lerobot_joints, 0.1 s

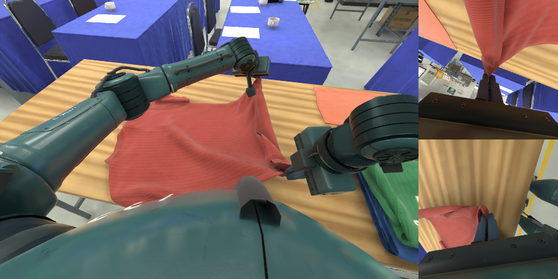R joints 79 50 -78 143 77 -91 165, 311 -132 953, 20 12 -97, -94 -26 -22, 3. L joints 74 8 -73 63 43 -52 -124, 694 -37 959, 69 -32 -64, 19 95 -26, 4. Torso joints 379. Base. Head 12 52. Camera 103 15 1299, 60 13 -79, 21 -98 0
{"right_j1.pos": 79.1, "right_j2.pos": 50.3, "right_j3.pos": -78.4, "right_j4.pos": 143.0, "right_j5.pos": 76.7, "right_j6.pos": -90.8, "right_j7.pos": 165.0, "right_grip.pos": 2, "left_j1.pos": 74.0, "left_j2.pos": 7.9, "left_j3.pos": -73.3, "left_j4.pos": 62.8, "left_j5.pos": 43.0, "left_j6.pos": -51.6, "left_j7.pos": -124.5, "left_grip.pos": 3, "t1.pos": 378.5, "forward.pos": 0.0, "left.pos": 0.0, "turn_left.pos": 0.0, "pan.pos": 12.1, "tilt.pos": 52.0}

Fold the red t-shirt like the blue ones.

{"right_j1.pos": 79.1, "right_j2.pos": 50.1, "right_j3.pos": -78.4, "right_j4.pos": 142.9, "right_j5.pos": 76.8, "right_j6.pos": -90.9, "right_j7.pos": 165.2, "right_grip.pos": 0, "left_j1.pos": 74.0, "left_j2.pos": 8.0, "left_j3.pos": -73.3, "left_j4.pos": 62.9, "left_j5.pos": 43.0, "left_j6.pos": -51.5, "left_j7.pos": -124.6, "left_grip.pos": 0, "t1.pos": 378.5, "forward.pos": 0.0, "left.pos": -14.4, "turn_left.pos": 0.0, "pan.pos": 12.1, "tilt.pos": 52.0}
